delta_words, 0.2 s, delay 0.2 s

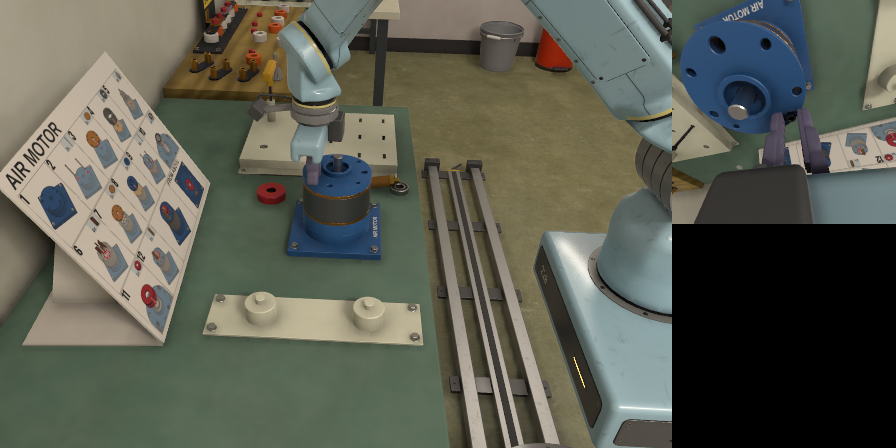R -24 462 792, 0 100 0, -14 0 -99, 14. Base. Camera 574, 1 58 81, 100 -2 0

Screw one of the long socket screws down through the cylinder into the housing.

R left 5 up 2 near 2 ccw 53
